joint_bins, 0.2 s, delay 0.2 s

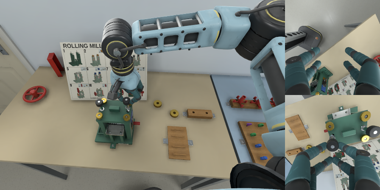R joints 106 27 -99 106 -82 86 -158, 431 -57 1100, 7 -5 -100, 56 83 0, 18, tips 19 -17 130, 19 18 131, -19 6 127, -19 -6 127. L joints 120 99 -104 125 -84 105 58, 334 399 1128, -1 -1 -100, 87 50 -1, 56, tips 19 36 131, 19 -36 131, -19 -36 131, -19 36 131. Torso joints 791. Base. Camera 126 -19 1485, 60 -17 -78, -28 -96 0

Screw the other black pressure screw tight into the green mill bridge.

126 128 127 129 127 126 129 8 128 128 128 128 128 128 128 128 128 128 128 128 128 128 128 128 128 128 128 129 128 128 128 128 128 128 128 128 128 128 128 128 128 128 128 128
